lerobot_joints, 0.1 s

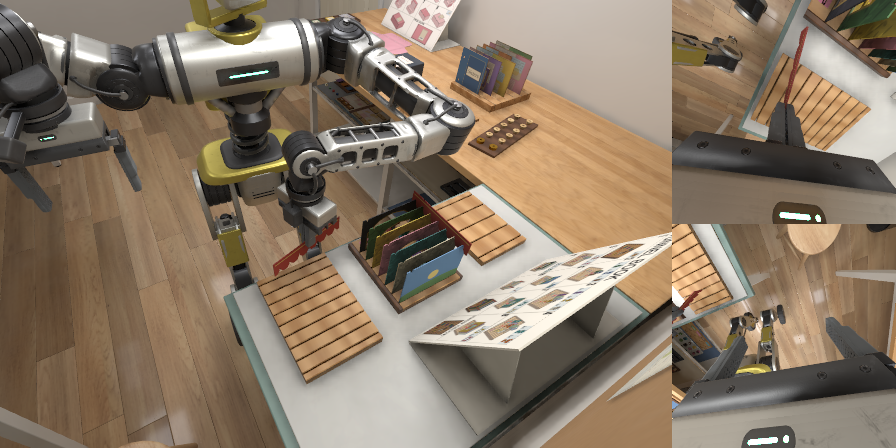R joints -6 119 29 126 -54 89 -135, 298 -286 339, 0 0 -100, 0 -100 0, 110. L joints 77 22 -85 115 79 -95 25, 340 29 142, 0 0 -100, 92 40 0, 1. Torso joints 436. Base. Camera 795 -110 700, -62 27 -73, 38 92 2
{"right_j1.pos": -5.7, "right_j2.pos": 119.0, "right_j3.pos": 29.0, "right_j4.pos": 126.2, "right_j5.pos": -54.0, "right_j6.pos": 89.2, "right_j7.pos": -135.1, "right_grip.pos": 100, "left_j1.pos": 77.4, "left_j2.pos": 22.5, "left_j3.pos": -85.1, "left_j4.pos": 114.6, "left_j5.pos": 79.5, "left_j6.pos": -94.7, "left_j7.pos": 24.8, "left_grip.pos": 1, "t1.pos": 436.3, "forward.pos": 0.0, "left.pos": 0.0, "turn_left.pos": 0.0}

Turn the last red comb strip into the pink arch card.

{"right_j1.pos": -5.7, "right_j2.pos": 119.0, "right_j3.pos": 29.0, "right_j4.pos": 126.1, "right_j5.pos": -54.0, "right_j6.pos": 89.2, "right_j7.pos": -135.1, "right_grip.pos": 100, "left_j1.pos": 78.2, "left_j2.pos": 26.1, "left_j3.pos": -82.8, "left_j4.pos": 115.6, "left_j5.pos": 81.3, "left_j6.pos": -96.1, "left_j7.pos": 31.5, "left_grip.pos": 0, "t1.pos": 436.4, "forward.pos": -0.2, "left.pos": 0.0, "turn_left.pos": 0.0}
